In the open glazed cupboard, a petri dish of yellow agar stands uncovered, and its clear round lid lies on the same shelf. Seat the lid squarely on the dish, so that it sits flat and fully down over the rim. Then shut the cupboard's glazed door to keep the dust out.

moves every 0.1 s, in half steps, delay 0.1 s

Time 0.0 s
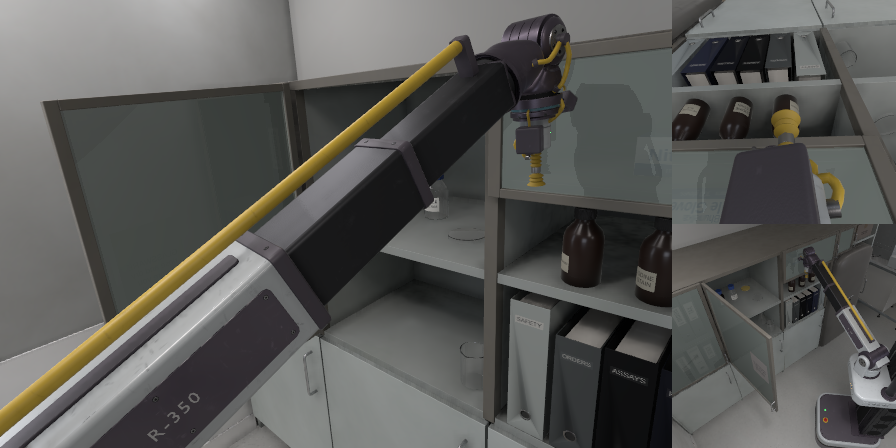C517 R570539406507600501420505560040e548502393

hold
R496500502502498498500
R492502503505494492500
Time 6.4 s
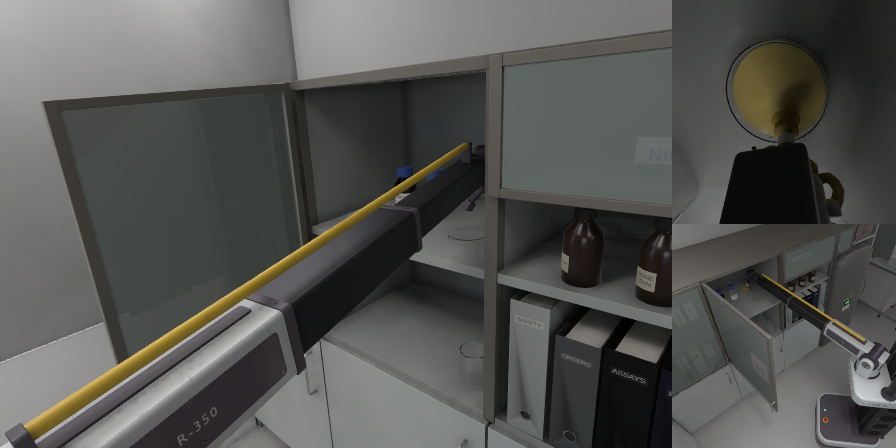C517 R603591533528589535566509425040e574551497

R472500468
R473500464
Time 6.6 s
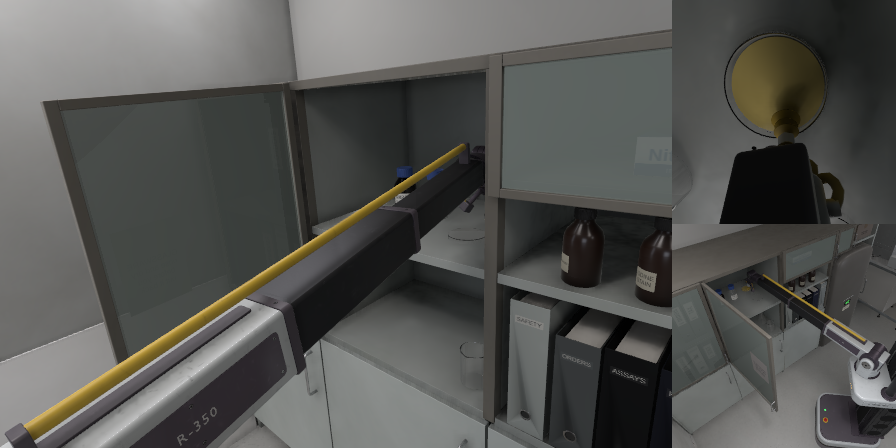C517 R600591530528589535566509425040e571551494

R473500466
R476498470
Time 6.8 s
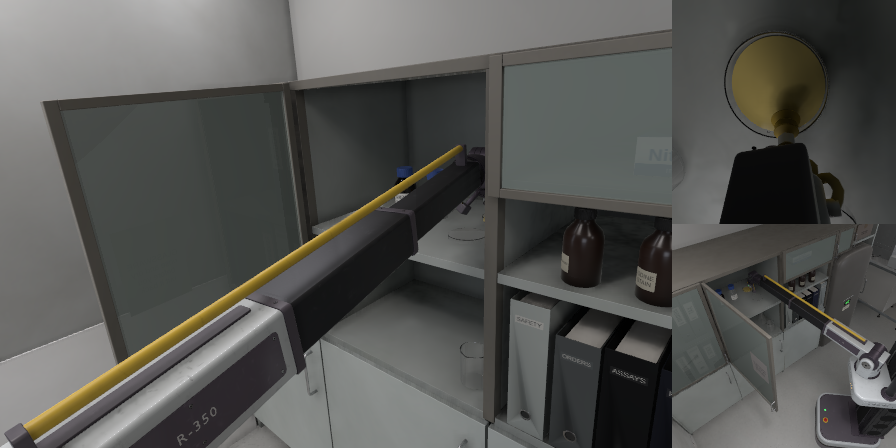C517 R597591526528589535566509425040e569551490

R482498478
R487498485
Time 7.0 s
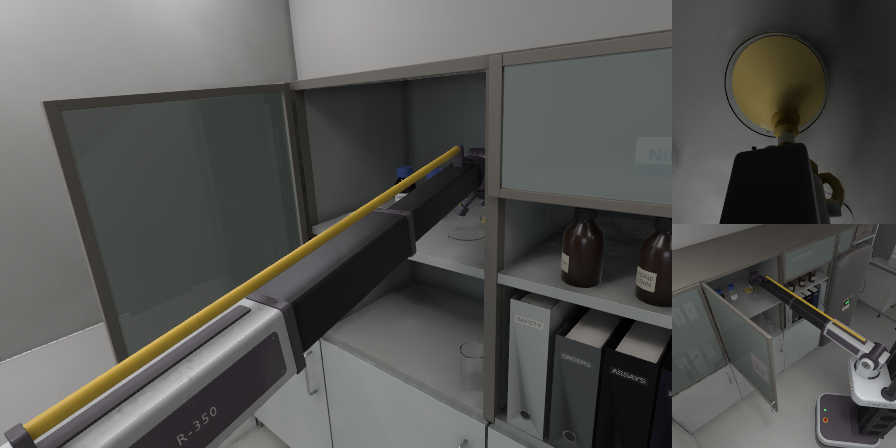C517 R595591524528589535566509425040e567551488

R495492492
R498480498
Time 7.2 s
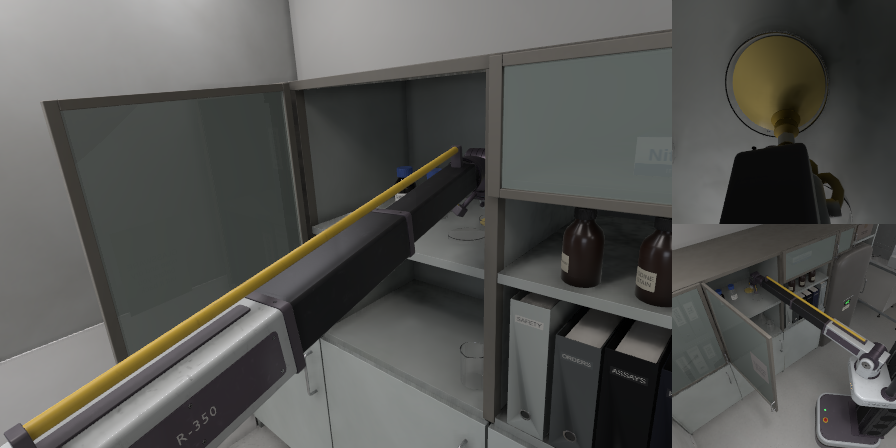C517 R595590523528589535566509425040e566550487

R498462498496498502500
R489452491492496505500
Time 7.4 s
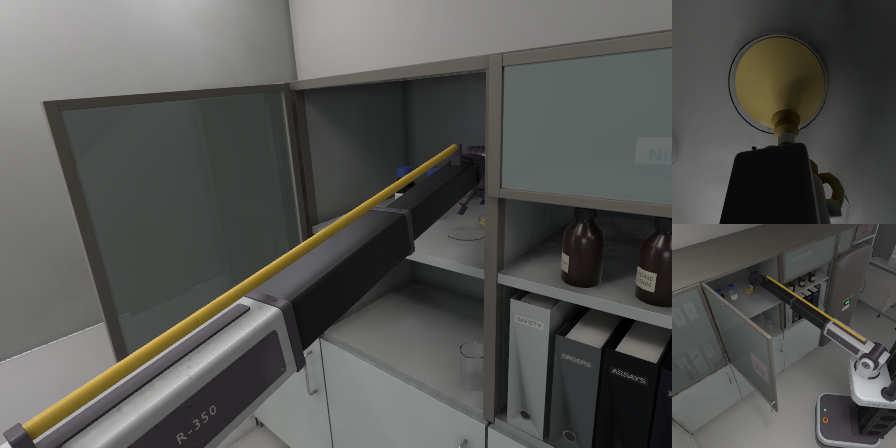C517 R595588523528590535566508426040e566547487

R465458467485492507500
R440472445483490509500
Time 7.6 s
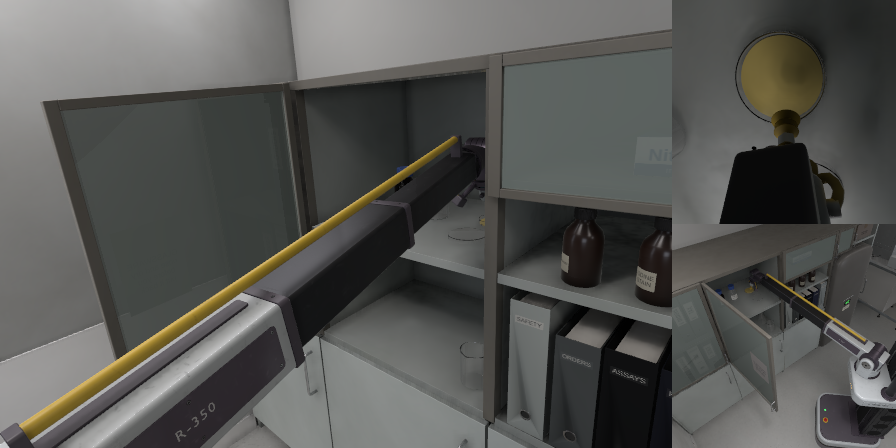C517 R593583521525592532568507427040e565543487

R422486428481486509500
R416494423481486511500
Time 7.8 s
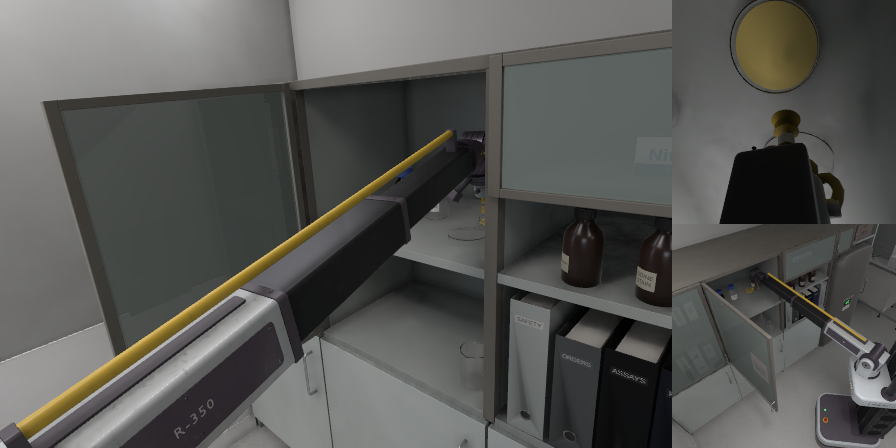C517 R583581513520595526572504430040e560540482

R418498425481486511500
R425498432483488509500
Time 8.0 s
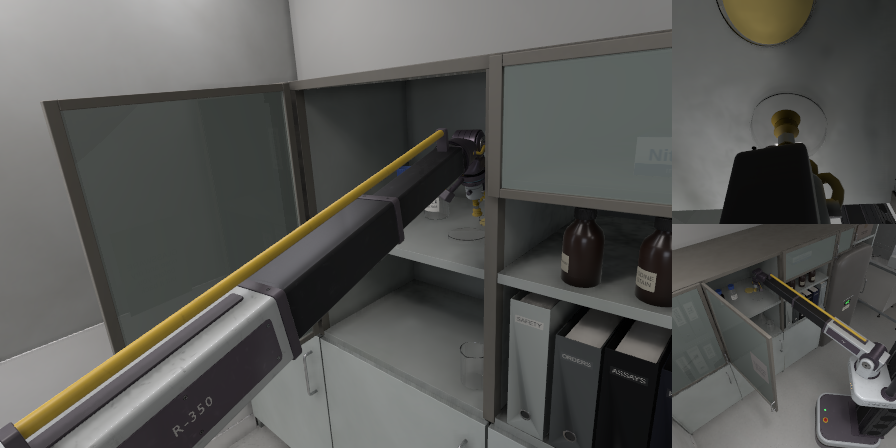C517 R576581506516597521574502433040e554539477

R442498447487490507500
R461500465492494505500
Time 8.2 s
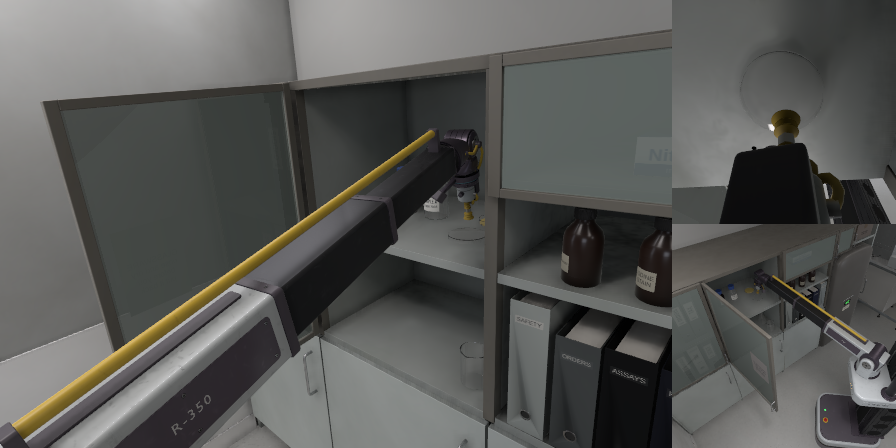C517 R570581501513598518576501436040e550539473

R481500482
R494502494498498502500
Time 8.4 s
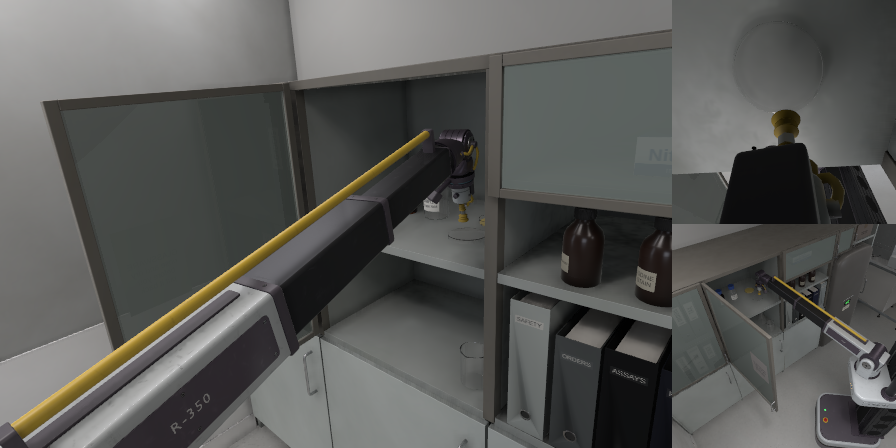C517 R569581499512598517577501436040e548538472

R500500498
hold
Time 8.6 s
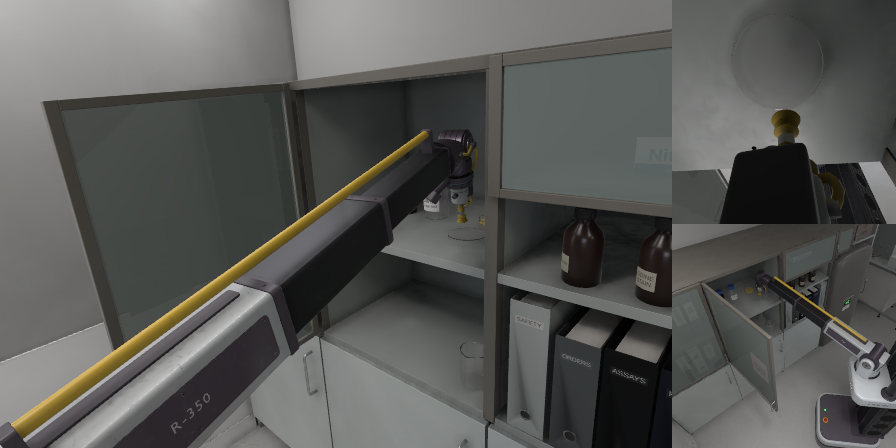C517 R569581499512598516577501436040e548539472

hold
R502508502
R502520504
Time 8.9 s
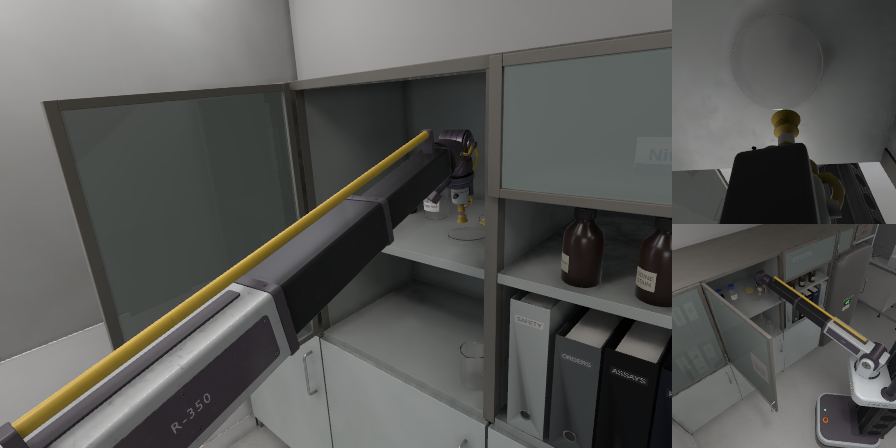C517 R569582499512598516577501436040e548539472

R504534506
R503542508
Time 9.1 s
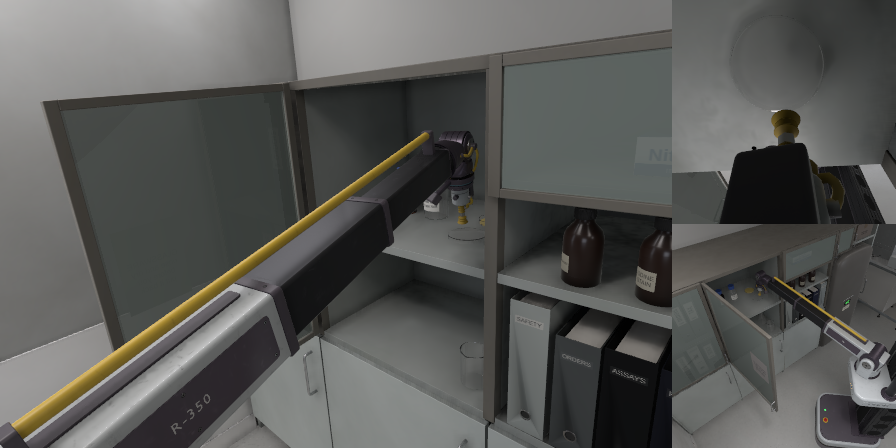C517 R569584500512598516577501436040e549541472

R504542506
R504538506
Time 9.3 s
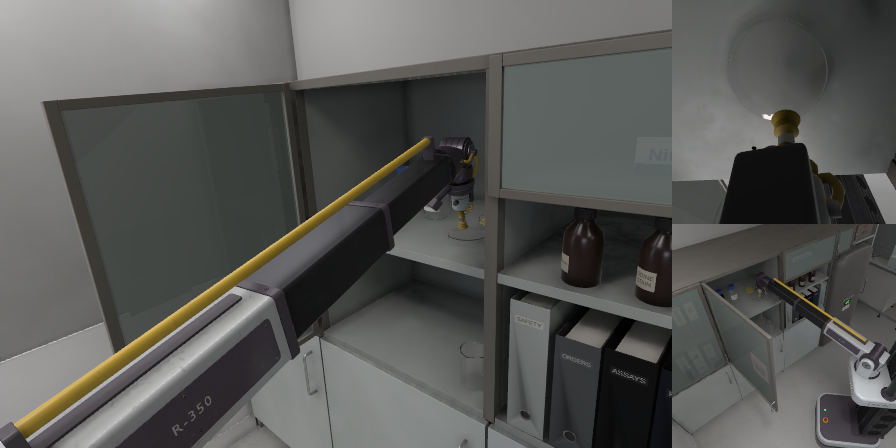C517 R569589501512598516577501436040e549545473

R502528504
R502520504500500500460
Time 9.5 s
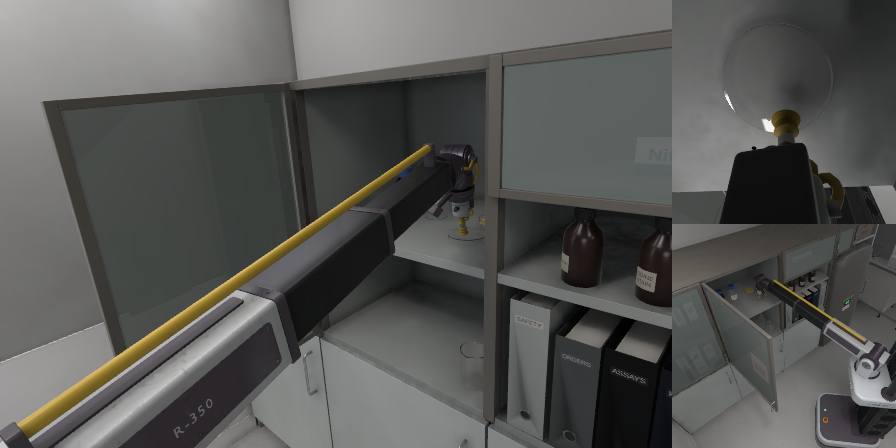C517 R570591501512598516577501436040e549548473

R502512502
R502508500498500500500
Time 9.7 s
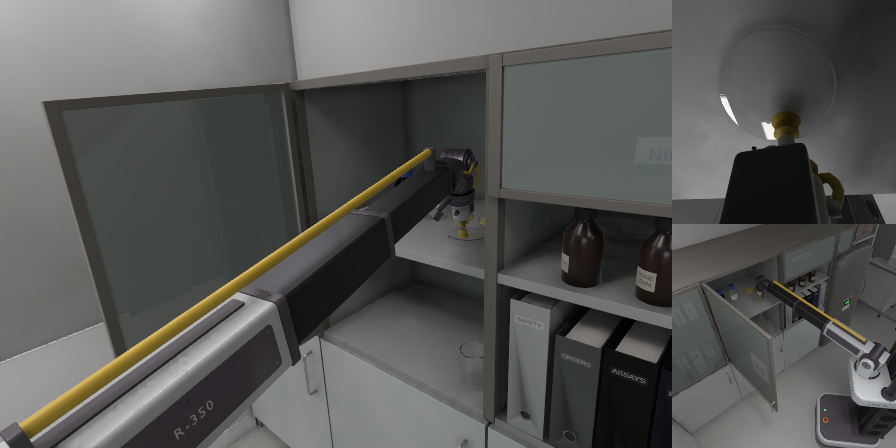C517 R570593501512598516577501436040e549549474

hold
hold
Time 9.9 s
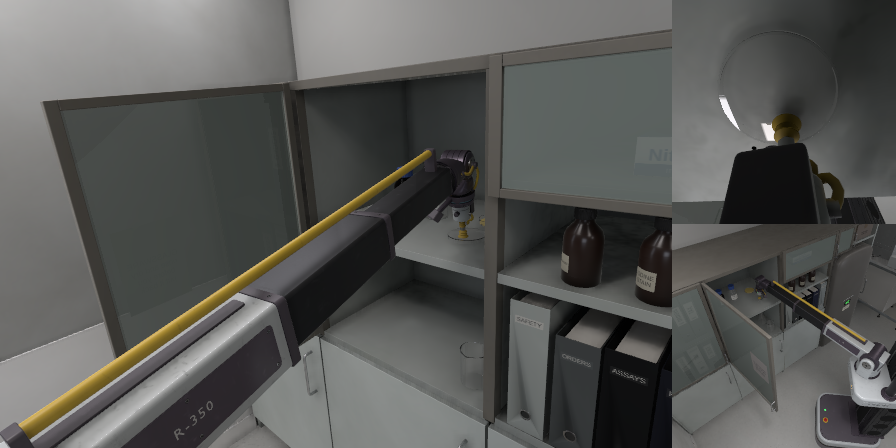C517 R570593501512598516577501436000e549549474

hold
hold
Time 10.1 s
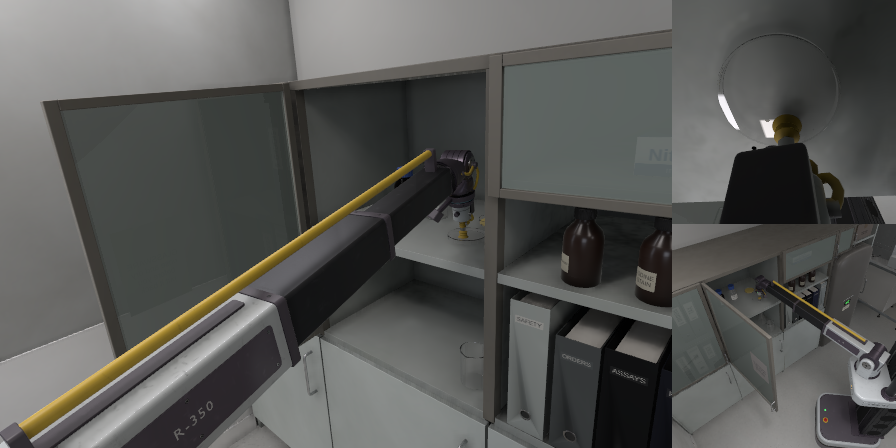C517 R570593501512598515577501436000e550549474

hold
R500490500
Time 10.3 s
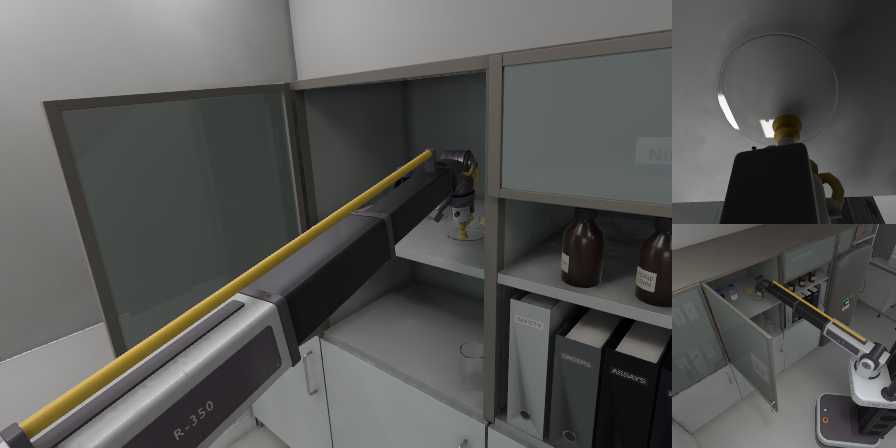C517 R570593501512598515577501436000e550549474

R500476502
R509454509504500496500
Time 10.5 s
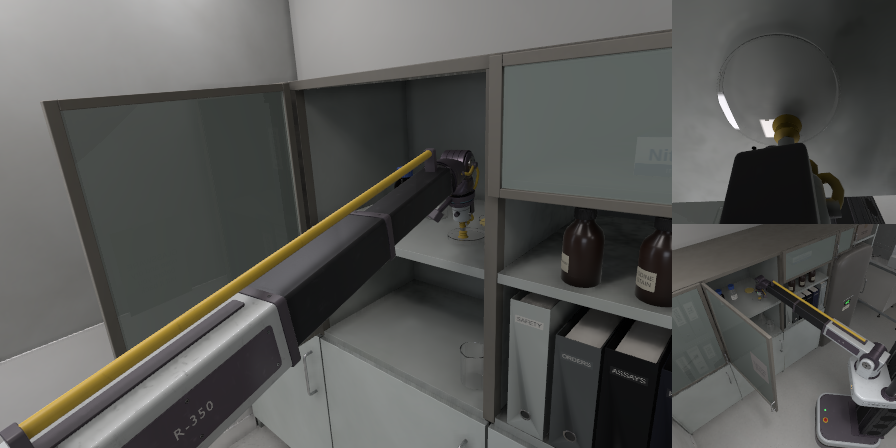C517 R570592501512598515577501436000e549547474

R521444518506500494500
R545458538511500491500
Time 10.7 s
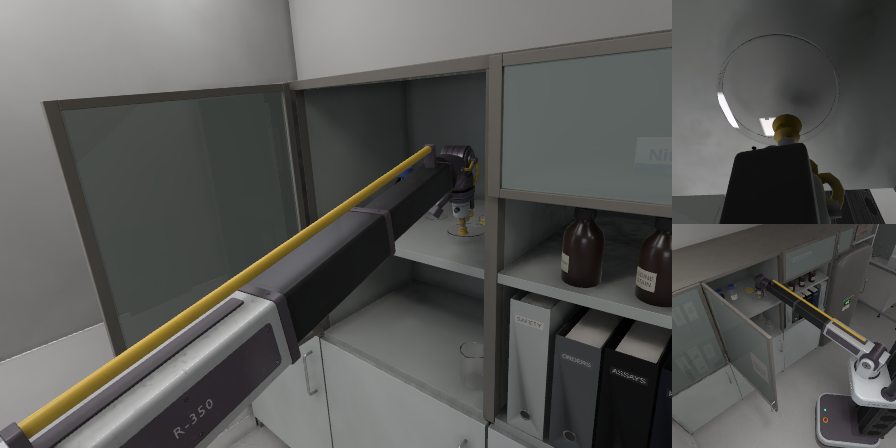C517 R571586503513598517577501436000e550543475

R564484555515500489500
R577502566517500485500
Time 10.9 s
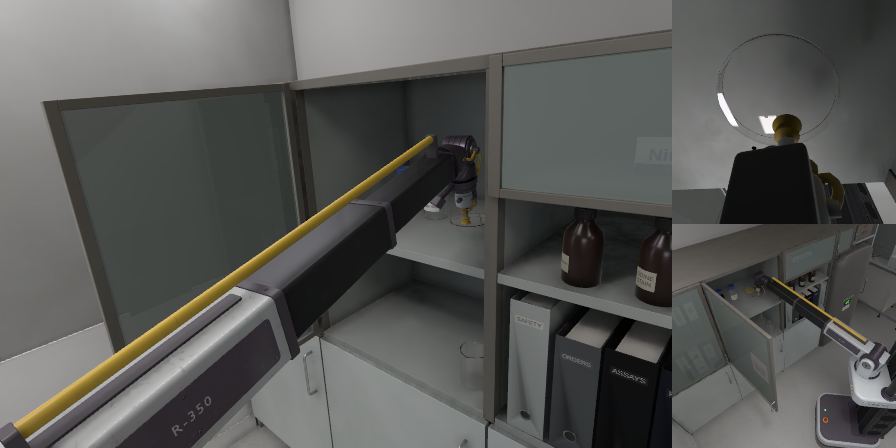C517 R575584506516597520577501436000e554541478

R577508566519500485500
R569508560517500485500
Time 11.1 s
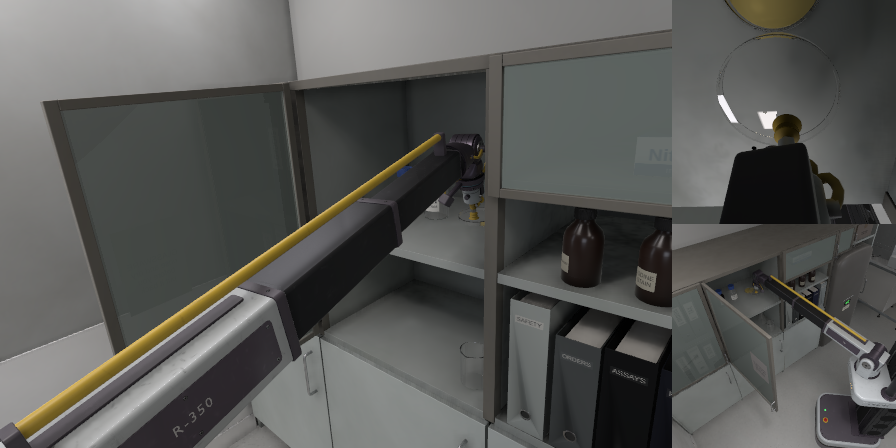C517 R585584514521594527577501436000e559543481

R562506553517500487500
R545504538513500491500
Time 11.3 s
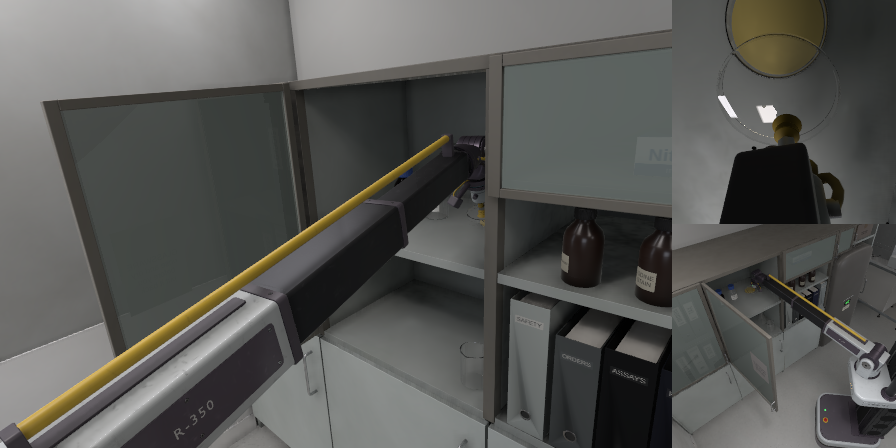C517 R589585518524592530577501437000e564545485

R530502524508500495500
R515502511
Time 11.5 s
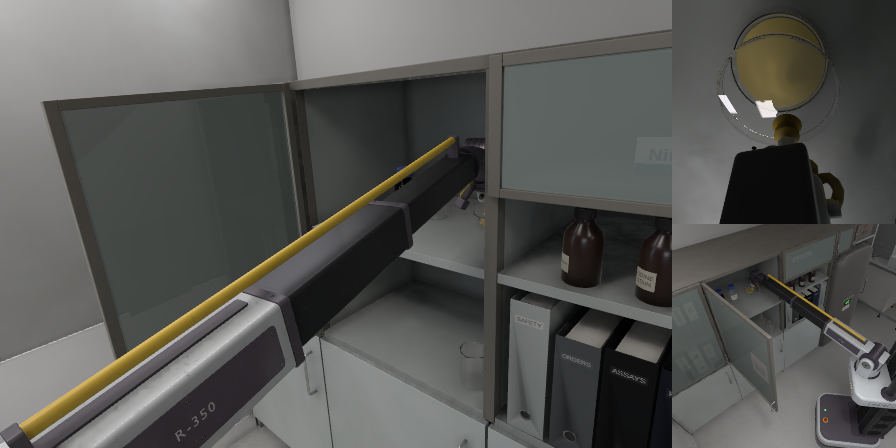C517 R593586522526590534577501437000e566545486

hold
hold
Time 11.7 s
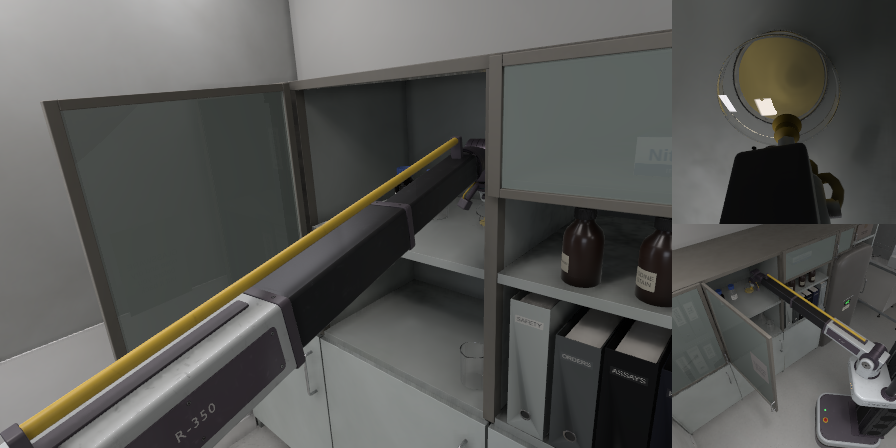C517 R595586523527590535577501437000e567546486

hold
R502510504
R503518508498500502500
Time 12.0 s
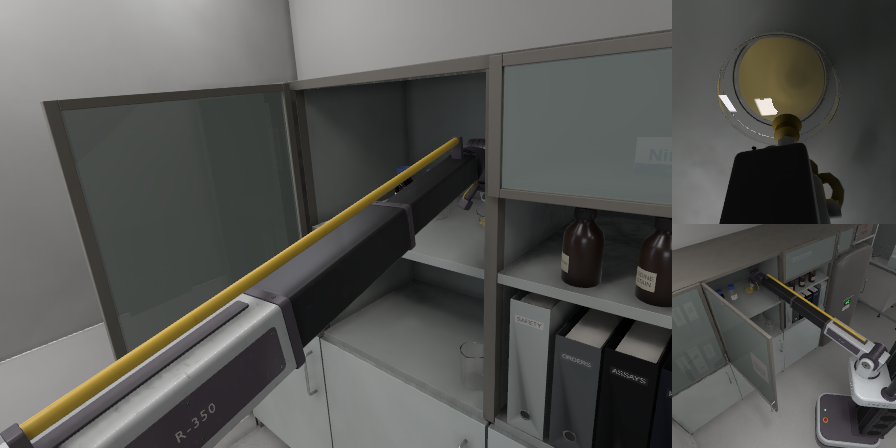C517 R595586523527590535577501437000e567546486

R505522508498500504500
R505516508
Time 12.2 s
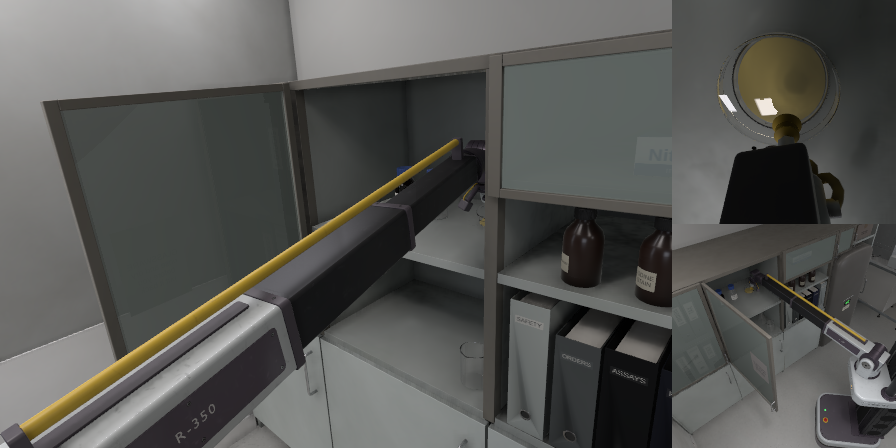C517 R595588524526591534577502437000e567548488

R506510506498500502500
R506506506496500504500
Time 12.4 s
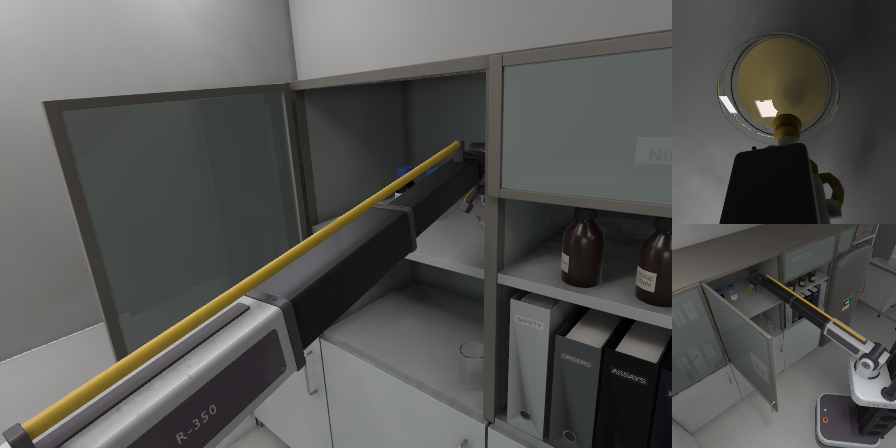C517 R596589524525591534577502437000e568548489

R504506506491500507500
R504506504487500511500
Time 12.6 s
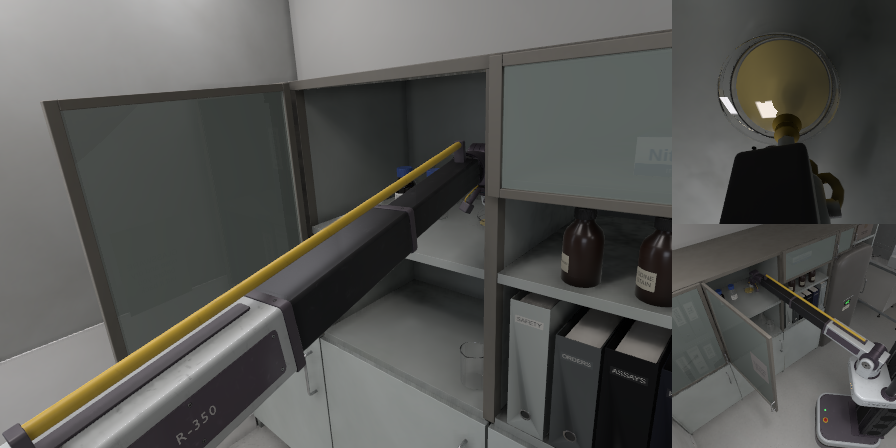C517 R596590525523592531577502437000e570548490

R504506504485500513500
R504504502483500513500
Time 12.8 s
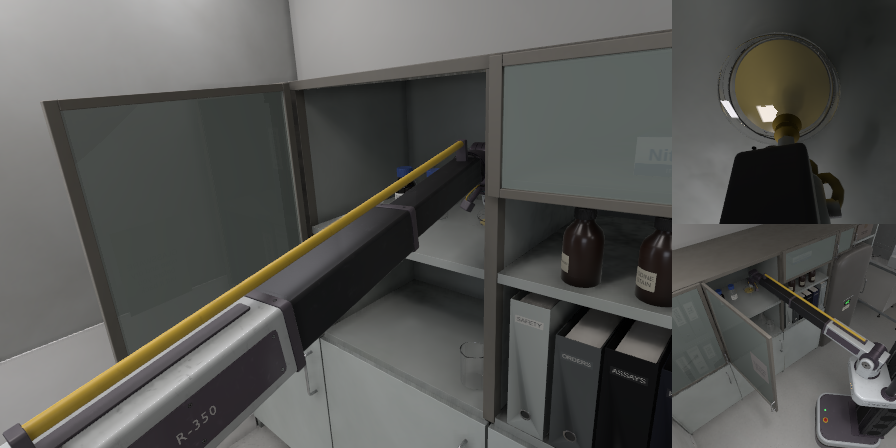C517 R596590525520594528577502436000e572548493

R502504502485500513500
R502504502485500511500
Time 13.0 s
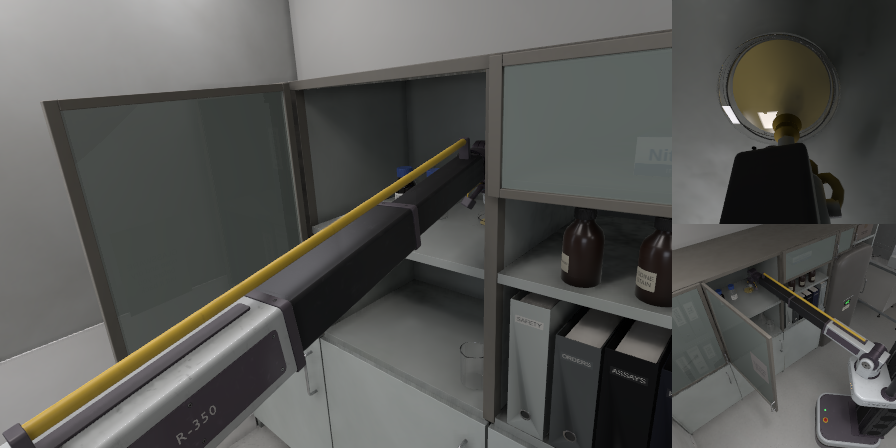C517 R597591525516596522577502436000e574547496

R502506502489500509500
R502508502492500505500
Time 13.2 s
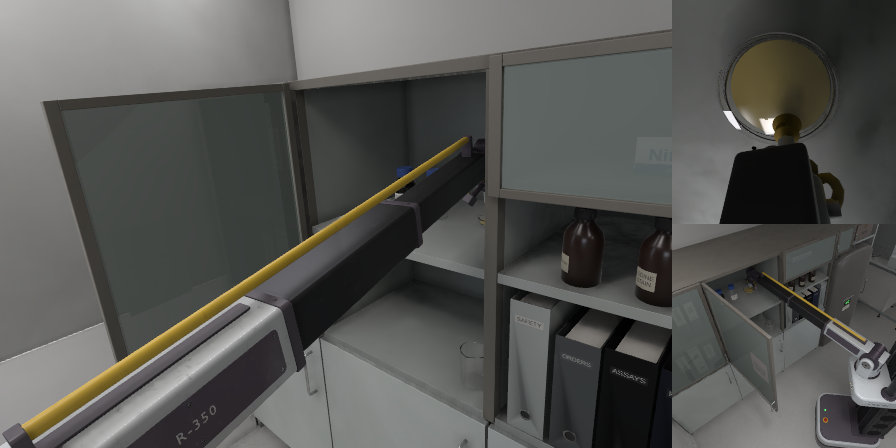C517 R597591526512598517577502436000e576547498

R500506500496500504500
hold
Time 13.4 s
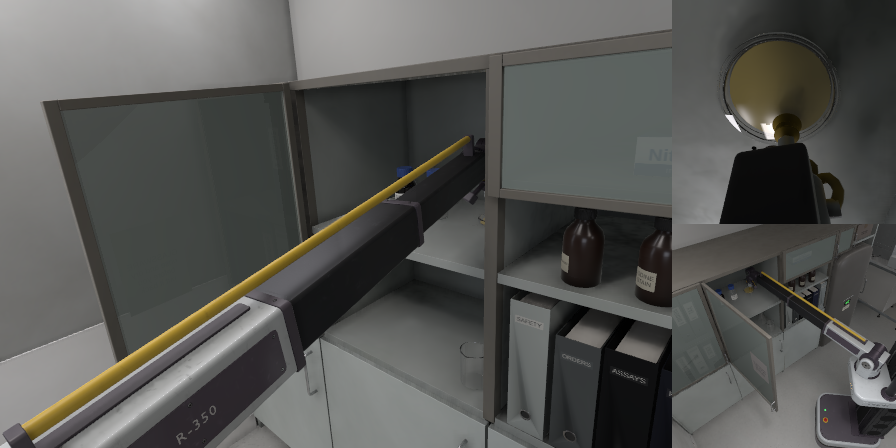C517 R597592526511598515577501436000e577547499

hold
R500502500500500500530
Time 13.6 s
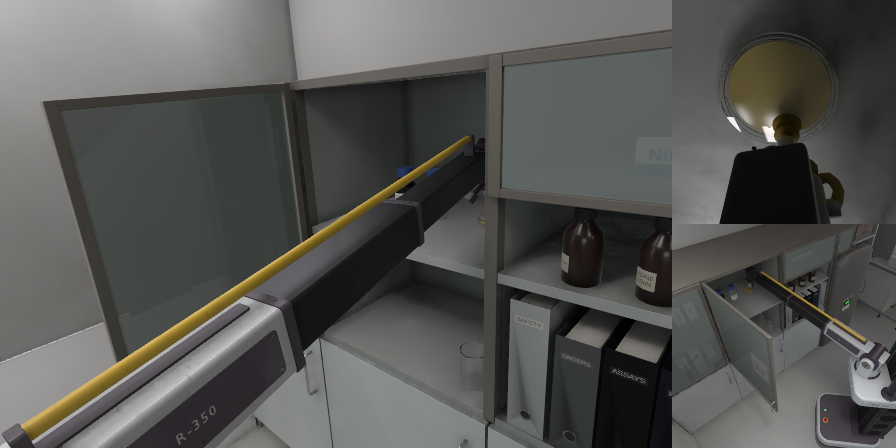C517 R597592526510598514577501436000e577547499

hold
R500498502
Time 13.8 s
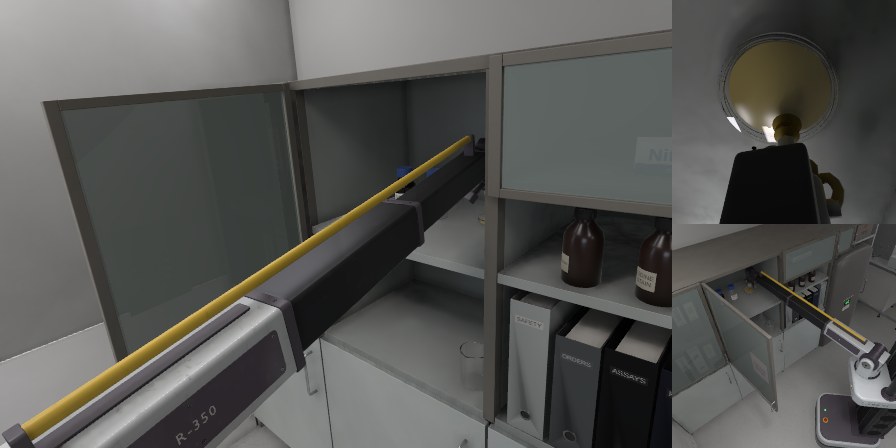C517 R597592526510599514577501436000e577547499

R500496502
R500494500502500498500
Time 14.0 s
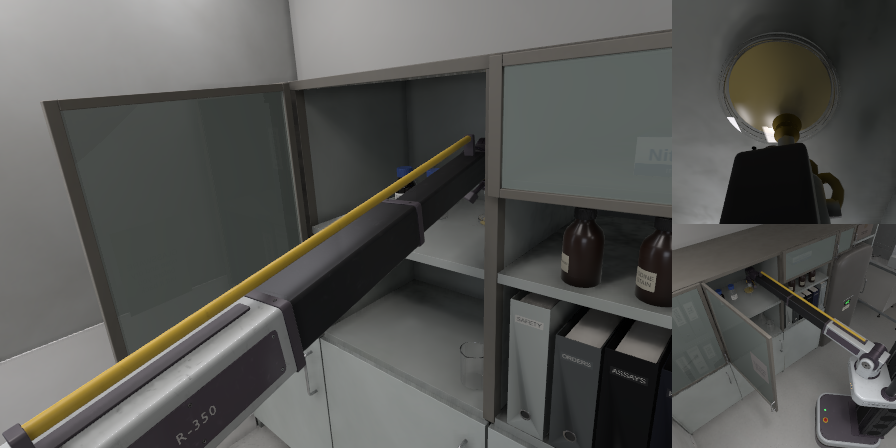C517 R597591526510598514577501436040e577547499

R500492498504500496500
R498488498509502493500
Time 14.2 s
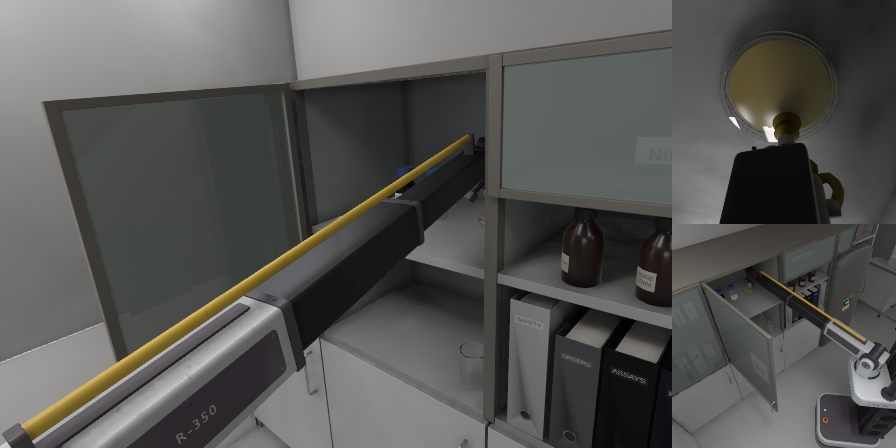C517 R597591526511598515577501436040e576546499

R494484496511502489500
R486482495515502485500
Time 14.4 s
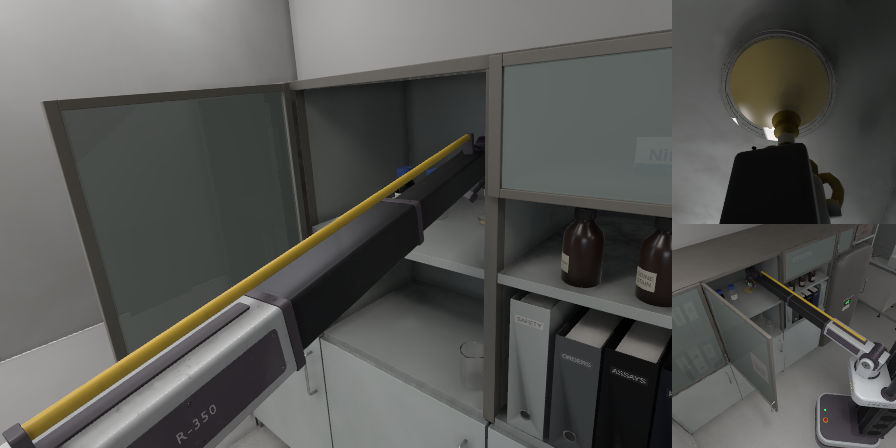C517 R597589525514597519577501436040e574545497

R483480493517502483500
R479482492517502483500
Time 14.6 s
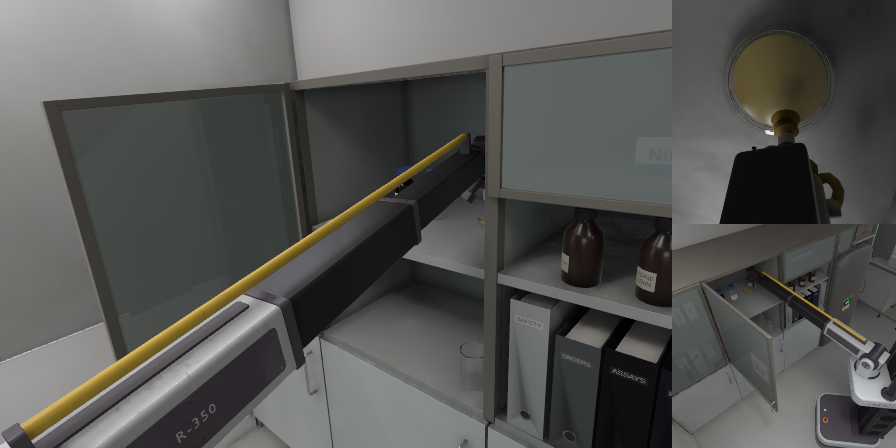C517 R595588525518596522576501435040e570545494

R481486490515502487500
R483490493511500491500
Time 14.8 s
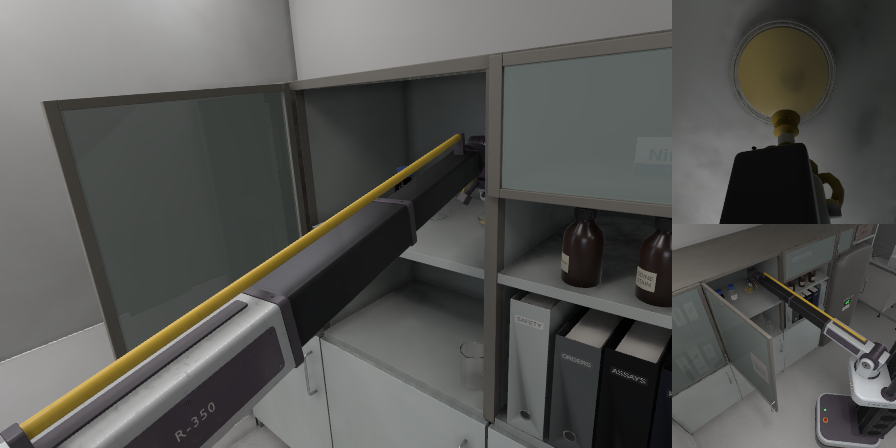C517 R593586524524593528576500435040e566545491

R488494495509500493500
R492496497
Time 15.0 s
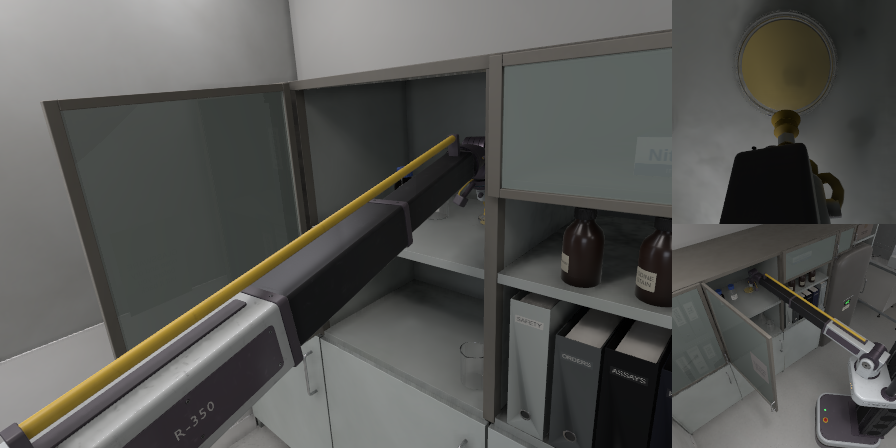C517 R592585523526592531576500435040e564545489

hold
hold
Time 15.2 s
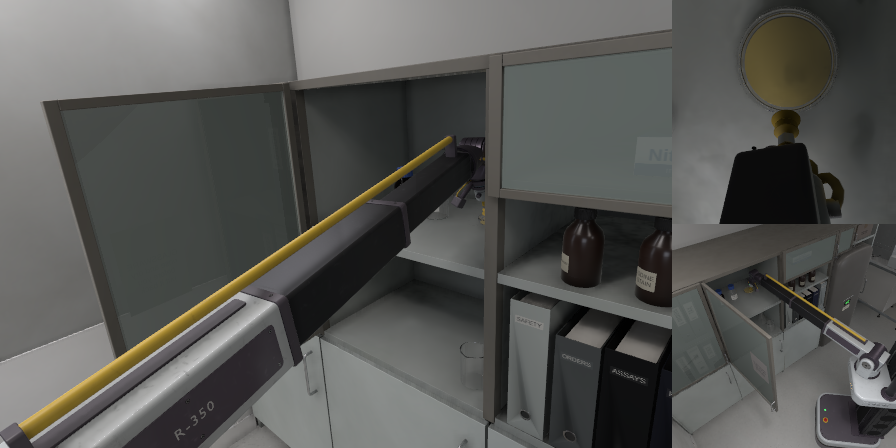C517 R591585523527591532576500435040e563545488

hold
R492498497504500498500
R482494495508502495500
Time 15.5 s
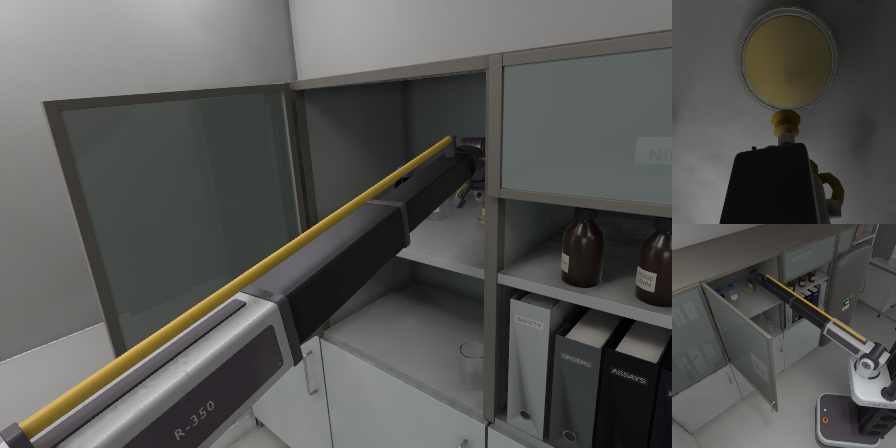C517 R591585523527591532576500435040e563545488

R461490485517502489500
R440488477523502486500
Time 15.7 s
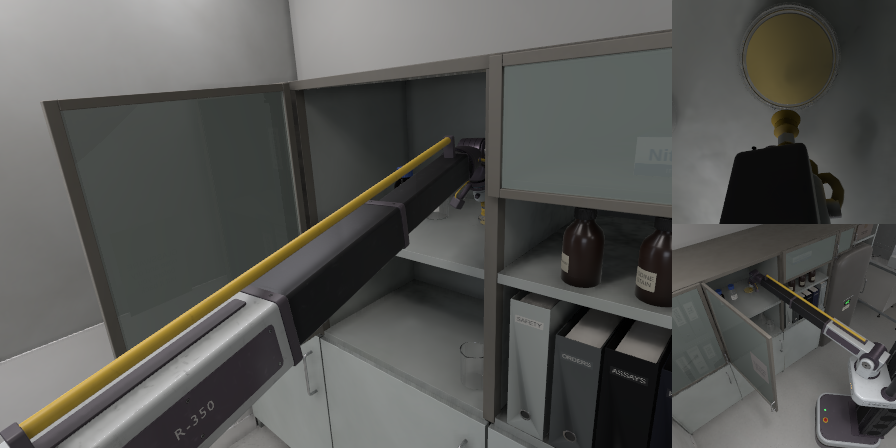C517 R588584522530588536575501434040e559545485

R414488467530502482500
R395488462531502482500
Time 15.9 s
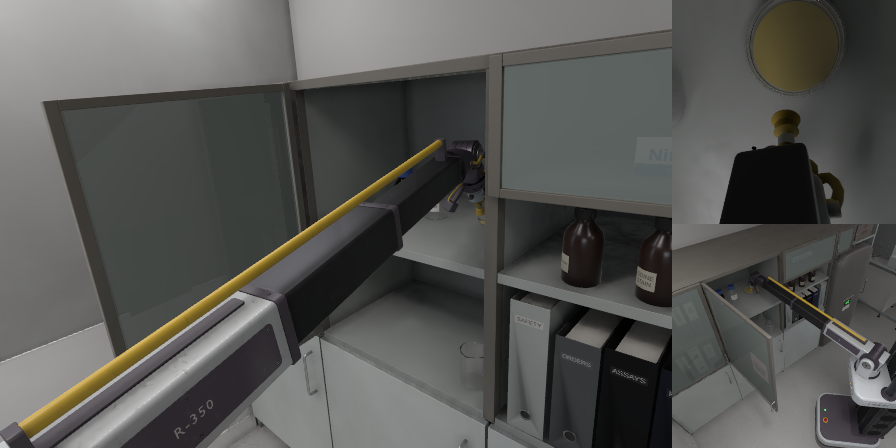C517 R581583519535583544575503434040e550547478

R383492459531502484500
R381494456529502488500
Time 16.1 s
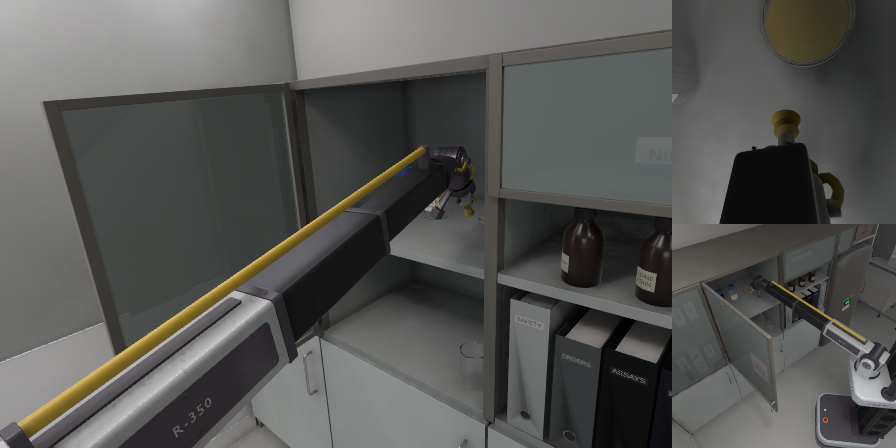C517 R573582516539577550575505434040e537549470

R385498455527502492500
R383500455523500494500
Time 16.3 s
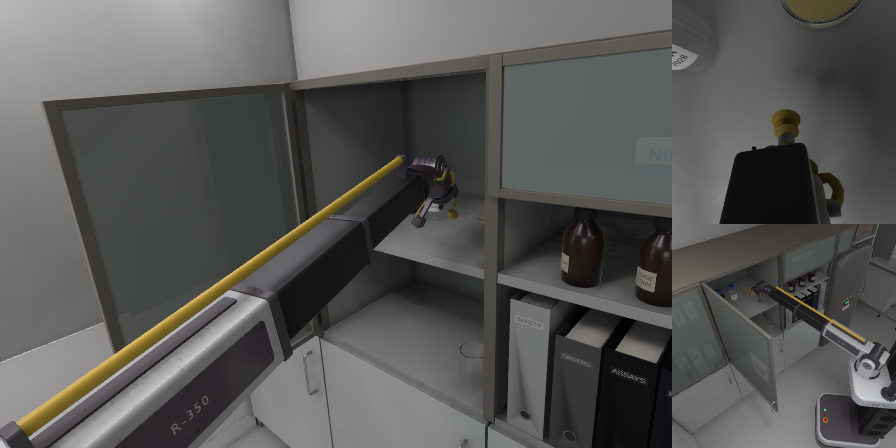C517 R562582512542571557575509434040e525552462

R383504455518500495500
R383506457514500499500
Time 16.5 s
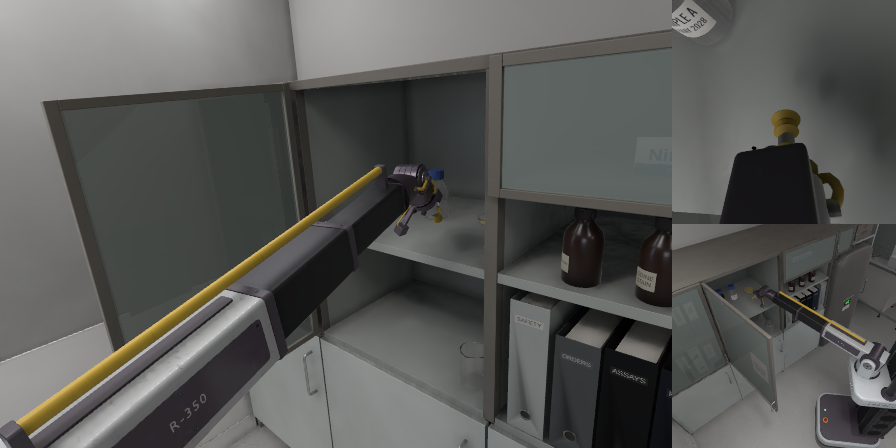C517 R548582507543565563575513435040e514554455

R385508457510500503500
R383508455508500505500
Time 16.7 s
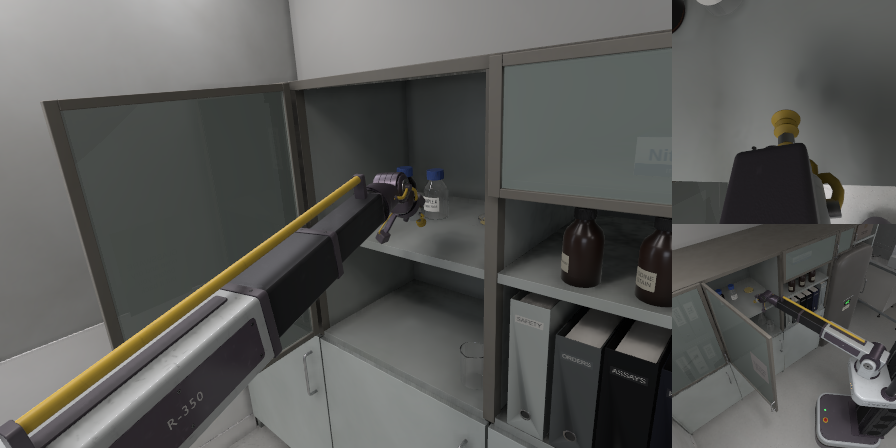C517 R537583503543563565575516435040e504556450

R383510453506500504500
R383512453504500506500
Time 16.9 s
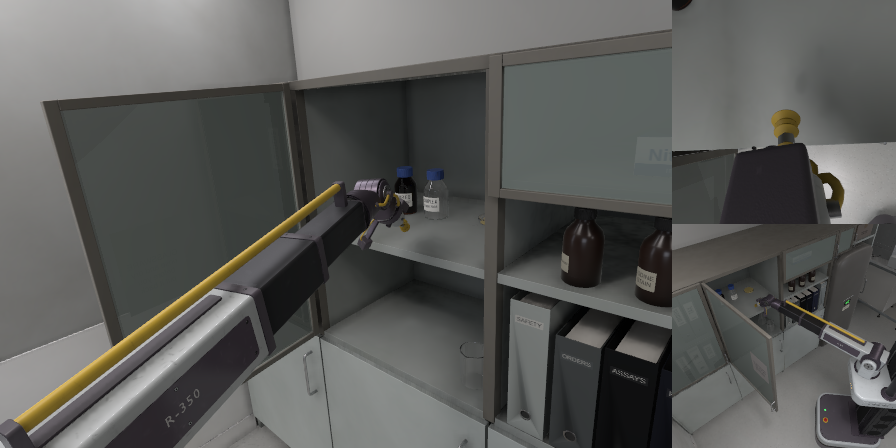C517 R529583499543562566574517436040e494557444

R385512455502500506500
R385512455502502506500
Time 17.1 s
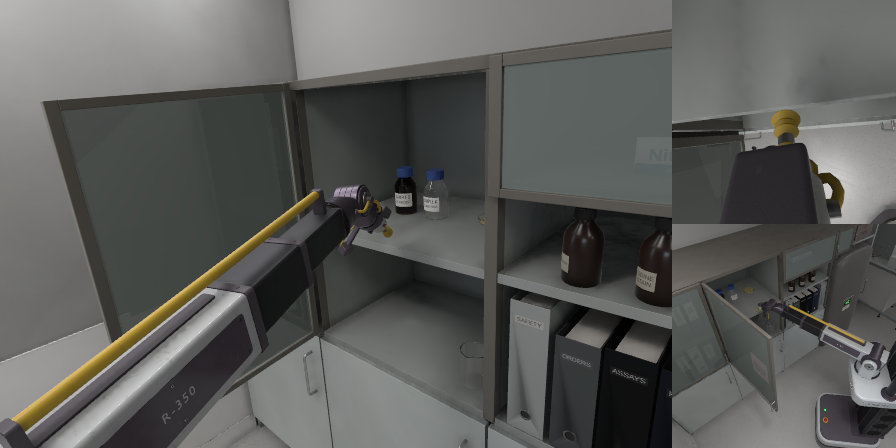C517 R515585494541562567574520436040e485558439

R385512455502502506500
R385514453500502506500
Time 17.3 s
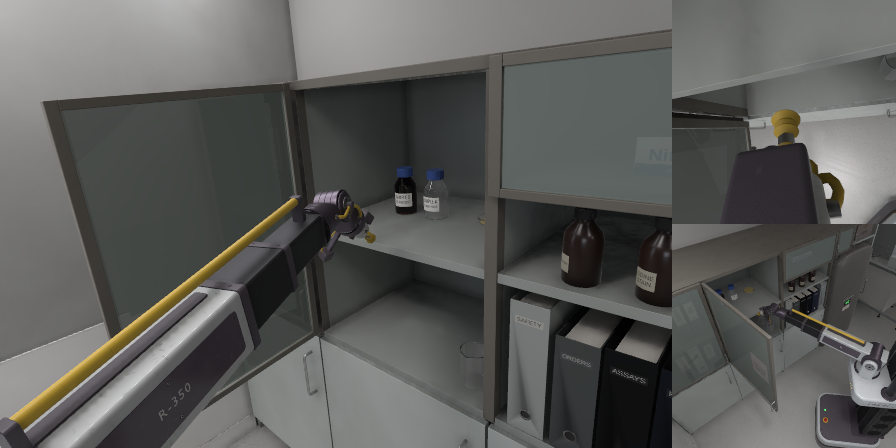C517 R507586490541562567573521435040e475559434

R385514453500500506500
R385512453500502504500
